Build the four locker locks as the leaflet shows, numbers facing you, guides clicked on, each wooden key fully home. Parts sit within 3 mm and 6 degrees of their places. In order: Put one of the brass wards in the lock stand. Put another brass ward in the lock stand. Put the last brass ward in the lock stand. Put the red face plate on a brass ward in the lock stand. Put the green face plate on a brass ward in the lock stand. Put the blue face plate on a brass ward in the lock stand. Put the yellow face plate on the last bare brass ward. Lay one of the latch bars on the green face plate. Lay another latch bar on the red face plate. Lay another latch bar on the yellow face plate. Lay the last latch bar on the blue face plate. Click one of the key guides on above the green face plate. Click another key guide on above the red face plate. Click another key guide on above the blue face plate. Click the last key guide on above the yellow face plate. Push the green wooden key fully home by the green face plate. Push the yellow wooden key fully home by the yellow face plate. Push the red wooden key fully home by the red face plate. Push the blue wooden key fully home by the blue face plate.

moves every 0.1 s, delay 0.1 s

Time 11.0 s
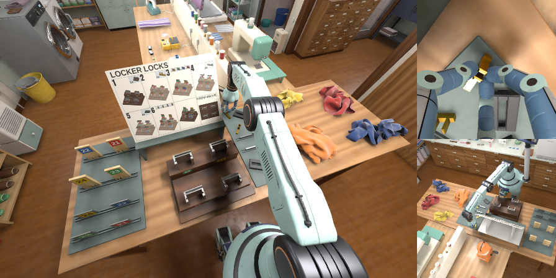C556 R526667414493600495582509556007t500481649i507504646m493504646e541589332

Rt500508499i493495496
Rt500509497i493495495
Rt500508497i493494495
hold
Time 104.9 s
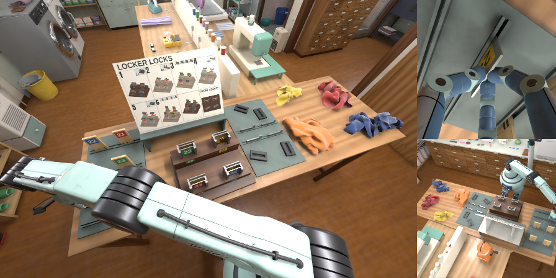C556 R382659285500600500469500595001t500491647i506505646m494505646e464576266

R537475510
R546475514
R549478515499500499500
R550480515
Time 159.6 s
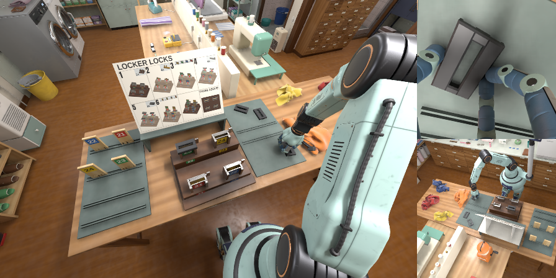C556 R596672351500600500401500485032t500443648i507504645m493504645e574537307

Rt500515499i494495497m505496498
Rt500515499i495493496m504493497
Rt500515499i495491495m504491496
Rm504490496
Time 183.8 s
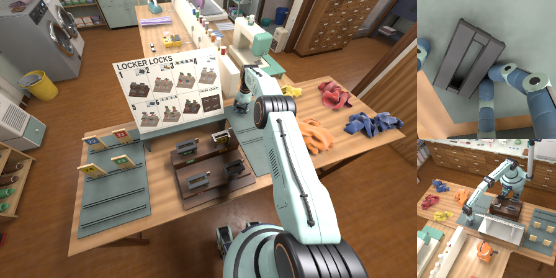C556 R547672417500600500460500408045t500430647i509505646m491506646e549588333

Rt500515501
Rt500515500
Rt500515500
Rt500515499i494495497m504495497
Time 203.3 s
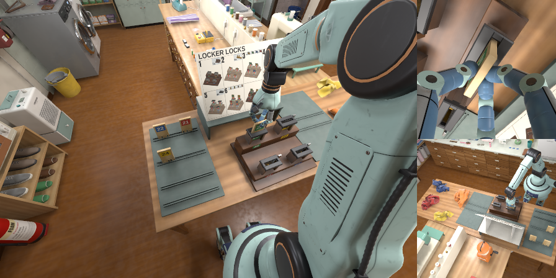C556 R552624356502599490464510593009t500480649i508503645m493503645e550517287

Rt500495499i503502500m497502500
Rt500495499i501501501m499501501
Rt500495499i500501501
Rt500494499m501500501
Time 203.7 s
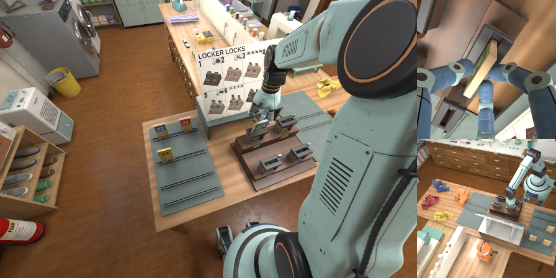C556 R552624356502599490464510593018t500474648i511505646m489506645e550517288

Rt500494499m501500501
Rt500496500
hold
hold
R498488501
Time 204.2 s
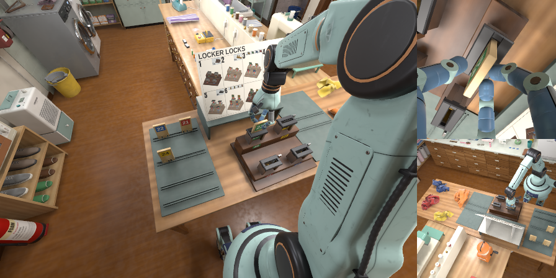C556 R552624356502599490464510593021t500467647i510506646m490506646e550517287

R494478501
R479481497501501500500
R462489493
R452498491501500500500
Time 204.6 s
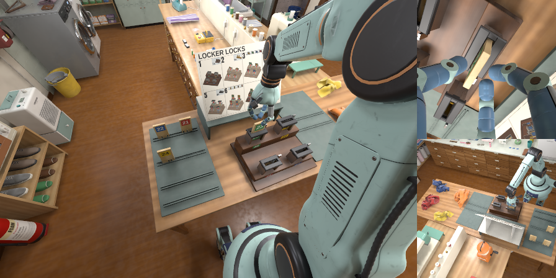C556 R548617356502600490464510593021t500467647i510506646m490506646e549515284

R451505491502501501500
R450509491
R451511491501501501500
R450513491
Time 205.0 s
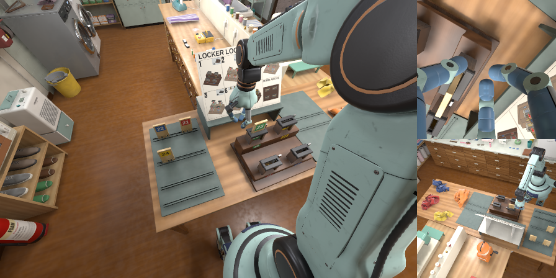C556 R527618352501600493465507593021t500467647i510506646m490506646e543514282

R451514491501500500500
R451515492502500500500
R452514492502501501500
R453514491
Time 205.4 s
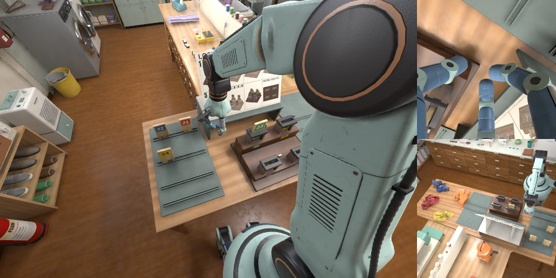C556 R504624347502600495466506594021t500467647i510506646m490506646e535516284

R451515491501501501500
R451515491502501501500
R451515491
R451514491501500501500
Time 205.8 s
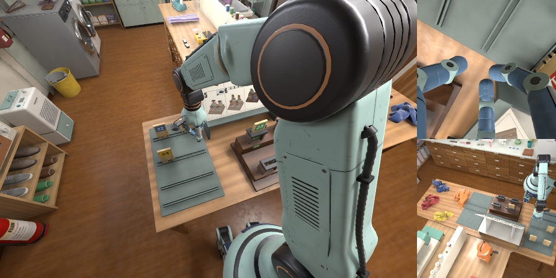C556 R483631343502600497467504594021t500467647i510506646m490506646e525521286

R453514492502501501500
R453514492
R454512492501500501500
R461510493501500501500
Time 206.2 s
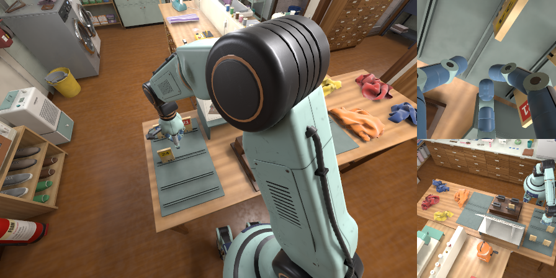C556 R462637339501600499468502595021t500467647i510506646m490506646e513527289

R472507495
R486503497501500501500
hold
R500499500
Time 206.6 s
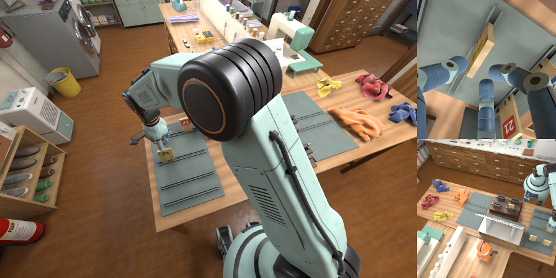C556 R449640337501600500468500595021t500467647i510506646m490506646e506532289

hold
R500501500
R499508499
R499515499500501500500
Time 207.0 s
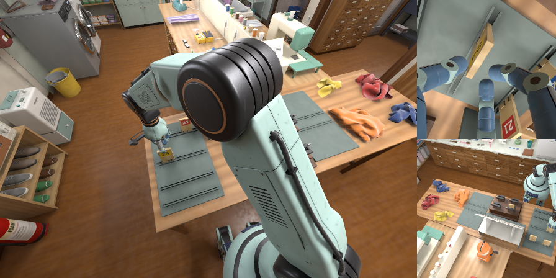C556 R449640337500600500468500595021t500467647i510506646m490506646e506532289

R500517497
R501516496
R501510497
hold
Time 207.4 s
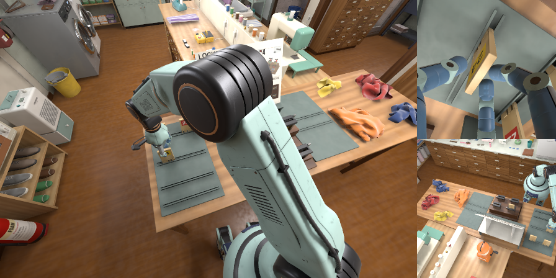C556 R449647336500600500469500595021t500467647i510506646m490506646e504535291

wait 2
Rt500504502i495497498m506497498
Rt500505502
Rt500505501i495497498m505497498
Rt500506501i496498499
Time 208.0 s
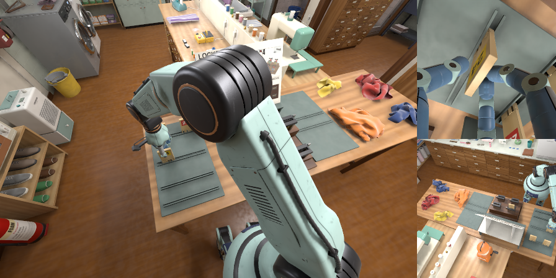C556 R449648336500600500469500595014t500470649i508504645m494504645e504535291

Rt500506500
Rt500507500
Rt500509499
Rt500509499
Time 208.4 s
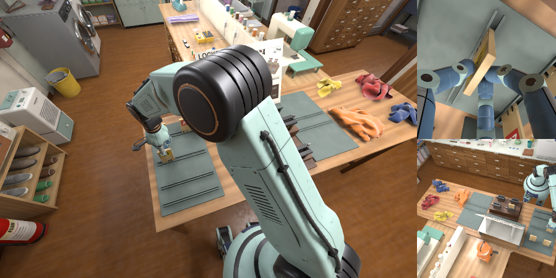C556 R449648336500600500469500595008t500478649i507503645m494502645e504535291

Rt500510498
Rt500511496
Rm504497497
Ri495495496m507494495
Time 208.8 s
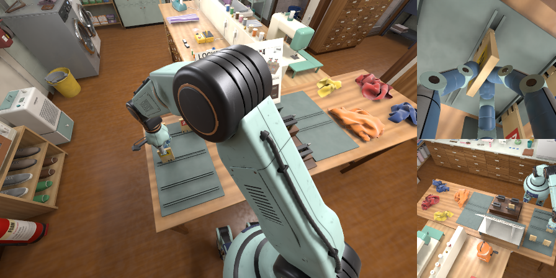C556 R449648336500600500469500595006t500483649i506505646m493505646e504535291

R500499500i494493495m506493495
R502491501i494492495m506492495
R506481503
R520475509i495492496
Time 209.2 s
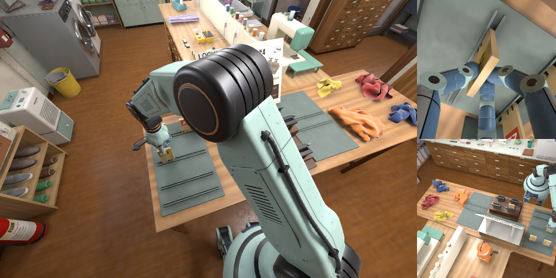C556 R449646336500600500469500595006t500483649i506504645m494504645e505534290

R534475515499499500500
R542475518
R546476519498499500500
R547478519
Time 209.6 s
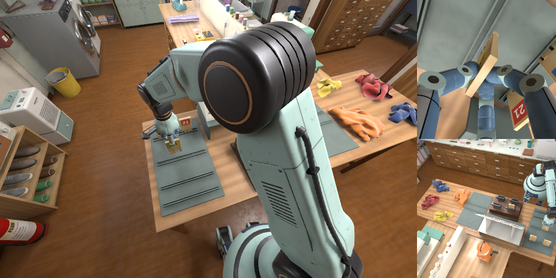C556 R462635342500600499468500595005t500482649i506503645m494503645e514527289

R547479519
R548480518499500499500
R549480517
R548481516499499499500
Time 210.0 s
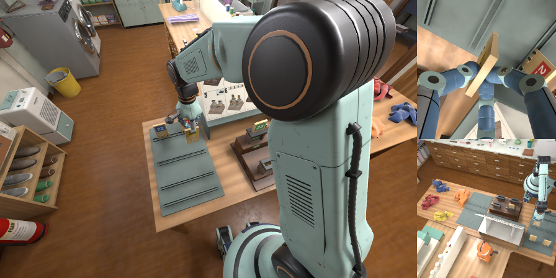C556 R483625350500600498467502595005t500482649i506503645m494503645e526521288

R549482515498499499500
R550483515
R551483515
R551484513499499499500
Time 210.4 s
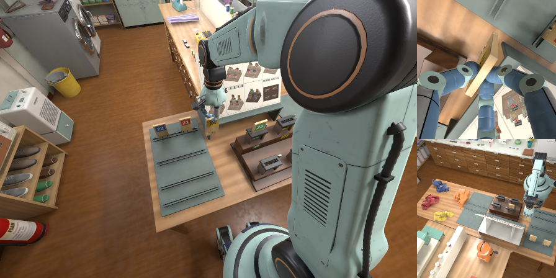C556 R505617357500600496467504594005t500482649i506503645m494503645e536518287

R550485512
R551485512499499499500
R553486511
R553487510499500499500
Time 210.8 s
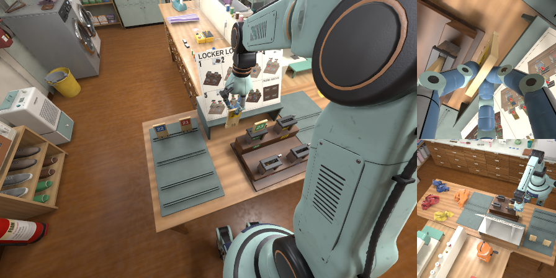C556 R528610363500600494465505594005t500482649i506503645m494503645e543517286

R554488510499500499500
R553490509499499499500
R552491508499499499500
R554493507499499499500
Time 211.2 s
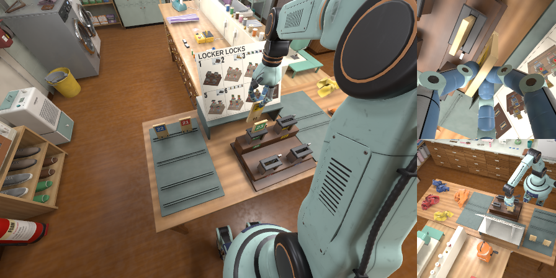C556 R552605367501600493465507593005t500482649i506503645m494503645e550517288

R554496505
R554500504499500499500
R552503504499500499500
R541508503499499500500
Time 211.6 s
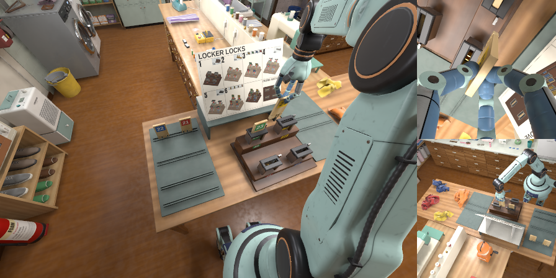C556 R576603370501600491464508593005t500482649i506503645m494503645e559520292

R528511502
R514508501500500499500
hold
hold
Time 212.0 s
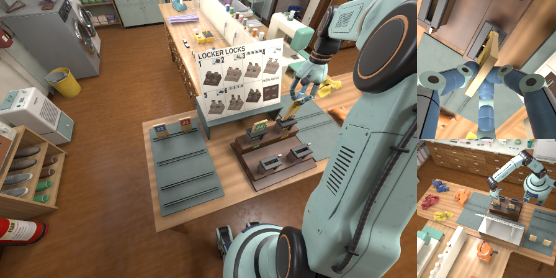C556 R589607371501600490463509592005t500482649i506503645m494503645e564524296

hold
R500504500500500498500
R501508499500500497500
R501510499
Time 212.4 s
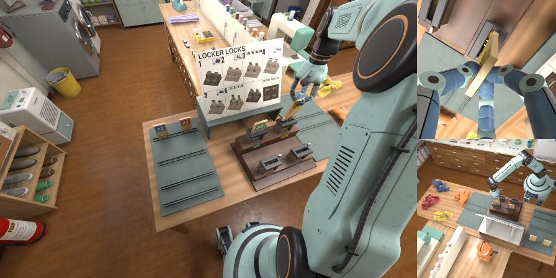C556 R590608370502599490463510593005t500482649i506503645m494503645e564523296

R500511500500500499500
R500515500
R500518500
R500517500
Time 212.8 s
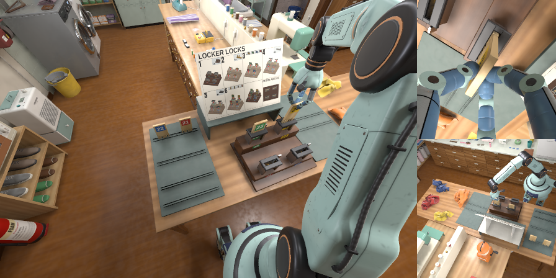C556 R590613370504599490464511593005t500482649i506503645m494503645e564524297

R500514500
R500512500
R499511500
R500511500
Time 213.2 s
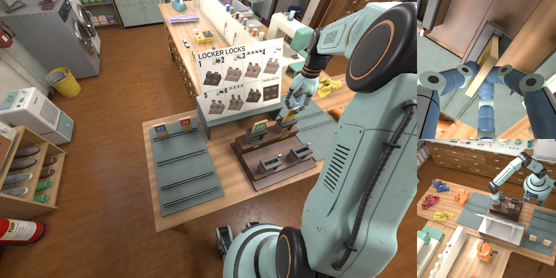C556 R590620370504599490464511592005t500482649i506503645m494503645e564526299

R500511500
R500507500
hold
hold
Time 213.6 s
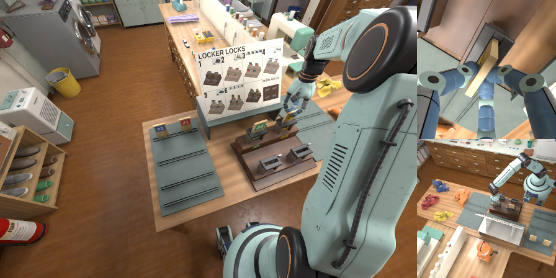C556 R590624370504599490464511592005t500482649i506503645m494503645e564527300

Rt500496499i504502500m496502500
hold
Rt500496499
Rt500495499i503502500m497502500
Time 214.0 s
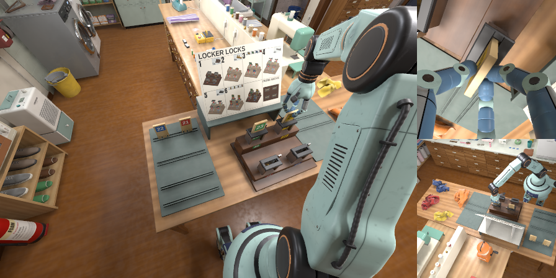C556 R590624370504599490464511592012t500479648i509504645m491505645e564527300

Rt500495499i501501501m499501501
Rt500495498
Rt500494499m501500501
Rt500494500i499500501m501500501
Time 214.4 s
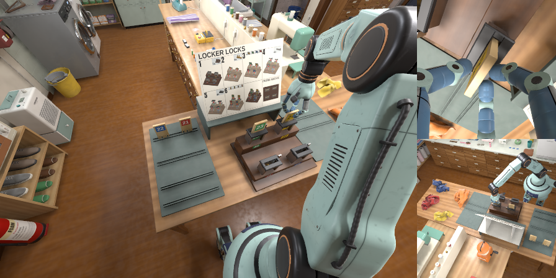C556 R590624370504599490464511593019t500473647i511506646m489506646e564527300

Rt500496500
hold
hold
R497488500
R491477500500501500500
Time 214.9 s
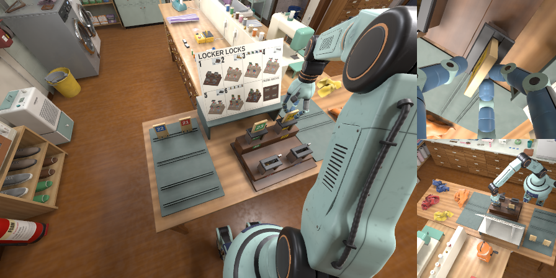C556 R590624370504599490464511593021t500468647i510506647m490506646e564527300

R474476498
R458479496501500500500
R449483495501500501500
R447487496501501501500
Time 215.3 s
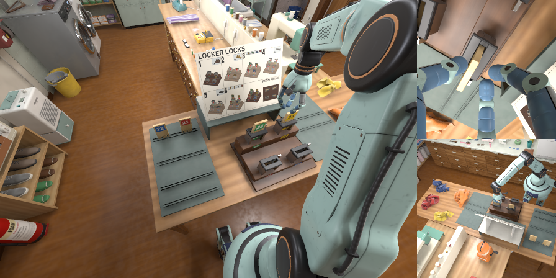C556 R579614370505600491464510593021t500468647i510506647m490506646e559522295

R447490498
R446491499501501501500
R446493500
R446494501501500501500
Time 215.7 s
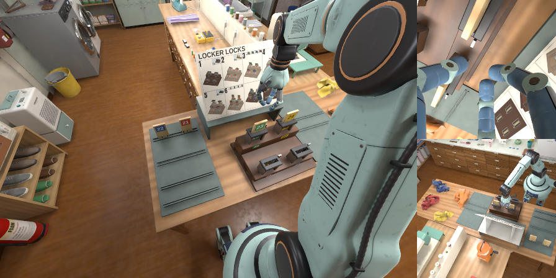C556 R555609368504600493465508593021t500468647i510506647m490506646e551519290

R446497503501500501500
R447498504501501501500
R446500506501501502500
R446502507
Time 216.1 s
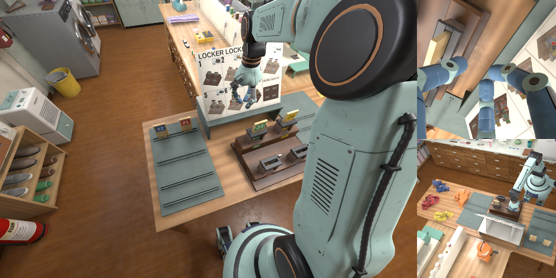C556 R531607369504600494466506594021t500468647i510506647m490506646e543519291

R446504508501500501500
R448506509502501501500
R448509510
R448511511502500501500
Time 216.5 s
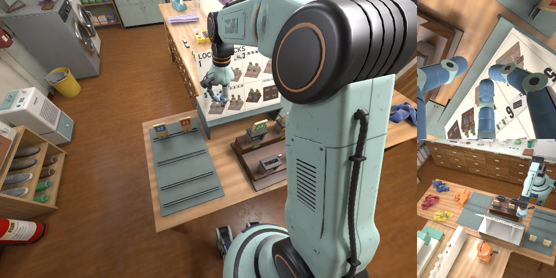C556 R507609372502600496467504594021t500468647i510506647m490506646e534524296

R449515512502500501500
R450520513
R454526513501501501500
R459532513502501501500
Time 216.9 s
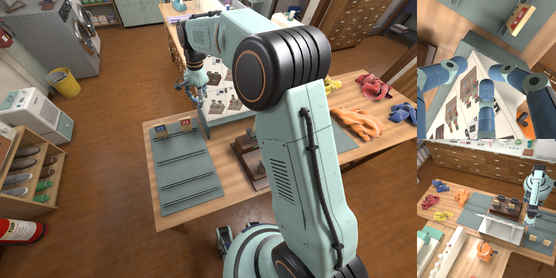C556 R485615377502600498467503594021t500468647i510506647m490506646e523535303

R466539511
R474543509
R485539505501500502500
R494531503
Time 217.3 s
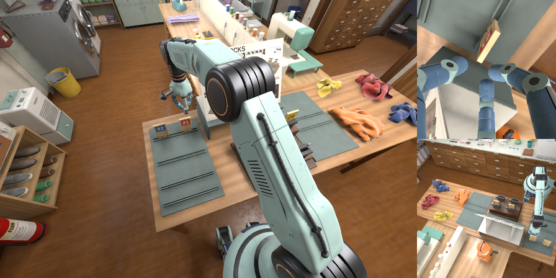C556 R469631382502600499468502595021t500468647i510506647m490506646e513550310

R500516501
R501505500501500500500
hold
hold
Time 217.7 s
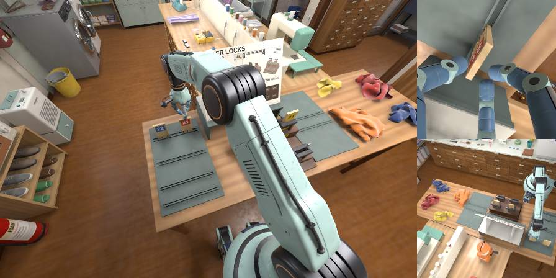C556 R467640382500600500468500595021t500468647i510506647m490506646e511553312

R500507500
R500515500
R501517498
R501515496
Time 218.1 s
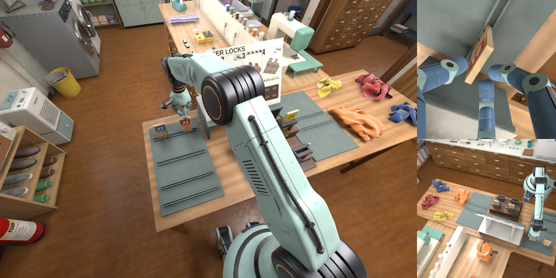C556 R467644382500600500468500595021t500468647i510506647m490506646e511554312

R501509497
hold
hold
hold
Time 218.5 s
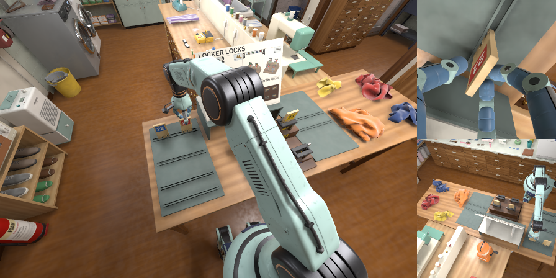C556 R468647381500600500468500595021t500468647i510506647m490506646e511554312

Rt500504502i494496497m506497498
hold
Rt500505502i495497498m505497498
Rt500505501
Rt500506501
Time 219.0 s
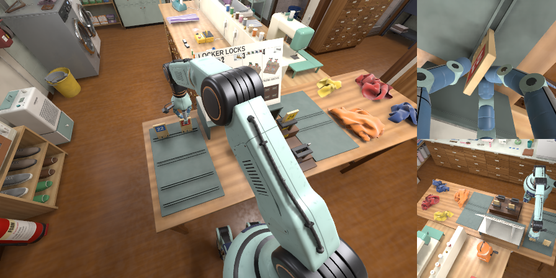C556 R468647381500600500468500595012t500472649i507503645m494503645e511554312

Rt500507500
Rt500508499
Rt500510498
Rt500510497
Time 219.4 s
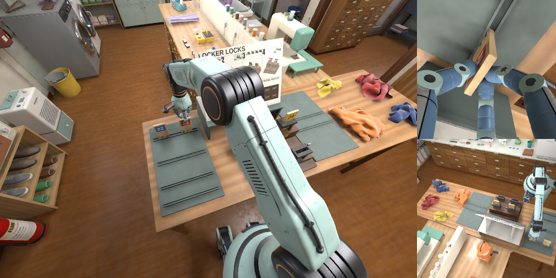C556 R468647381500600500468500595007t500480649i507503646m493503645e511554312

Rt500511497
Ri495497497
Ri493494495m504496497
R500499500i494493495m506493496
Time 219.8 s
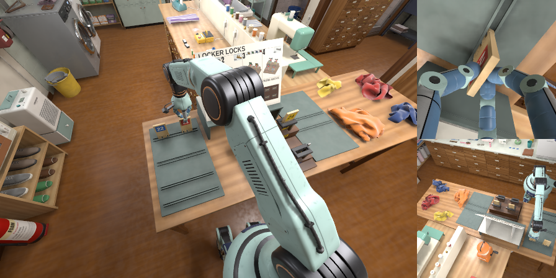C556 R468647381500600500468500595006t500484649i506505646m493506646e511554312

R502492498t500509496i494492495m506492495
R506484493m505491495
R515482482m505491495
R525484470499500500500
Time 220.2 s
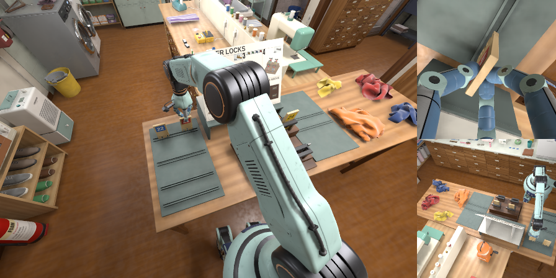C556 R470643379500600500468500595005t500482649i506504645m494504645e512551311

R532484463
R534485462498500500500
R535485461
R536486461498499499500
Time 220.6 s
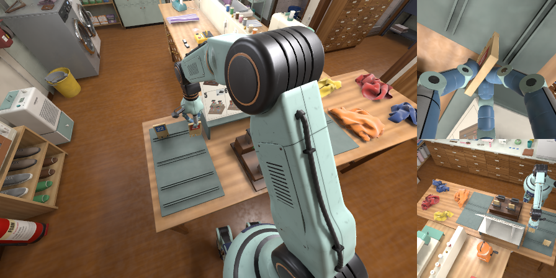C556 R484636363500600499468501595005t500482650i506503645m493503645e521533300

R536486463498499499500
R537486464498499499500
R538486464
R539487465498500499500
